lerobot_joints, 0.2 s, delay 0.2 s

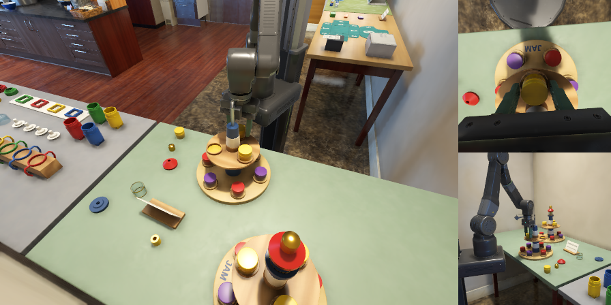R joints -37 28 115 0 37 17, 367 147 159, 0 0 -100, -34 94 0, 51. Torso joints 458. Base. Camera 799 498 626, -51 -48 -72, -66 75 -3
{"j1.pos": -36.6, "j2.pos": 27.9, "j3.pos": 115.3, "j4.pos": -0.1, "j5.pos": 36.5, "j6.pos": 16.7, "grip.pos": 47, "t1.pos": 457.9, "forward.pos": 0.0, "left.pos": 0.0, "turn_left.pos": 0.0}

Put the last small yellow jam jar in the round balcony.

{"j1.pos": -35.5, "j2.pos": 23.7, "j3.pos": 114.2, "j4.pos": -0.1, "j5.pos": 41.9, "j6.pos": 15.5, "grip.pos": 47, "t1.pos": 457.9, "forward.pos": 0.0, "left.pos": 0.0, "turn_left.pos": 0.0}
